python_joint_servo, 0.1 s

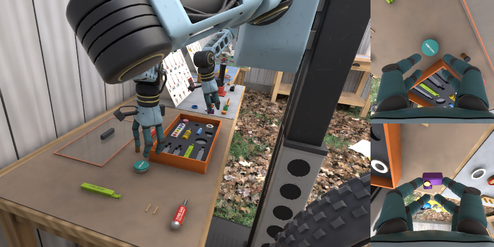R joints 69 66 -115 131 -114 77 -42, 217 -248 67, -28 -13 -95, 41 -91 1, 33, tips 19 -24 131, 19 26 131, -19 12 128, -19 -12 127. L joints 59 63 -97 129 -124 72 35, 308 197 75, 0 -1 -100, 79 -61 1, 41, tips 18 29 131, 19 -29 131, -19 -29 131, -19 29 131. Torso joints 757. Base. Camera 36 707 422, 28 -86 -42, -94 -34 8
right.servo_j([1.201, 1.149, -2.004, 2.295, -1.998, 1.345, -0.736])
right.gripper.move(0.033)
right.move_thumb(0.019, -0.024, 0.131)
right.move_index(0.019, 0.026, 0.131)
right.move_middle(-0.019, 0.012, 0.128)
right.move_ring(-0.019, -0.012, 0.127)
left.servo_j([1.028, 1.092, -1.699, 2.250, -2.170, 1.262, 0.607])
left.gripper.move(0.041)
left.move_thumb(0.018, 0.029, 0.131)
left.move_index(0.019, -0.029, 0.131)
left.move_middle(-0.019, -0.029, 0.131)
left.move_ring(-0.019, 0.029, 0.131)
torso.move(0.757)
base.move(0.000, 0.000, 0.000)

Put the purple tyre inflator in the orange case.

right.servo_j([1.202, 1.148, -2.003, 2.294, -1.996, 1.347, -0.737])
right.gripper.move(0.018)
right.move_thumb(0.019, -0.015, 0.129)
right.move_index(0.019, 0.010, 0.127)
right.move_middle(-0.019, 0.011, 0.128)
right.move_ring(-0.019, -0.013, 0.127)
left.servo_j([1.013, 1.121, -1.718, 2.183, -2.170, 1.205, 0.473])
left.gripper.move(0.042)
left.move_thumb(0.018, 0.030, 0.131)
left.move_index(0.019, -0.029, 0.132)
